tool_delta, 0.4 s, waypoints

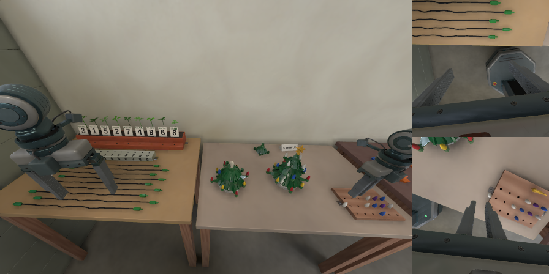R 602 500 320, -1 100 -1, 97 1 22, 22. L -343 358 236, 0 100 0, 99 0 12, 128. Base. Camera 1372, 0 58 82, 100 0 0

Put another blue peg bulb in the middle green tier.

R472632541499501527500 L500500500 B500500500
